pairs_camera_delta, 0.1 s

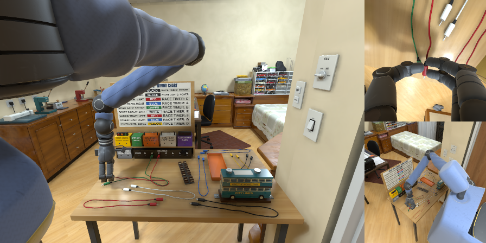R -352 270 818, -4 95 30, 22 30 -93, 4, tips 0 -14 159, 15 11 160, -15 14 161. Base. Camera 556, -2 -95 -31

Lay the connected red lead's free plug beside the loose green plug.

position x=-14 y=+14 z=-24 rotation rx=-0.6 ry=-13.8 rz=-4.4 grip=-4 thumb thumb_x=+0 thumb_y=+11 thumb_z=-7 index index_x=+0 index_y=-8 index_z=-5 middle middle_x=+0 middle_y=-11 middle_z=-6 | base forward=+0 left=+0 turn_left=+0.0
